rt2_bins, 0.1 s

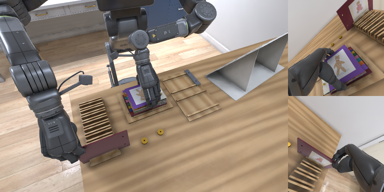R 673 -301 121, 0 0 -100, 100 10 0, 0, tips 15 39 124, 24 54 125, 7 53 125, -10 40 64, -21 39 58. L 475 -41 41, 0 1 -100, -100 -7 0, 96, tips 16 16 120, 21 -112 121, 4 -118 121, -13 -109 121, -28 -103 103. Base. Camera 870 -165 556, -59 18 -79, 30 96 0

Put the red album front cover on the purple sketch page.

0 128 128 133 128 128 128 253 128 128 128 128 128 128 128 128 128 128 128 127 128 129 127 128 128 128 128 128 128 0 129 130 127 128 126 127 128 128 128 128 127 127 128 128 128 128 128 128
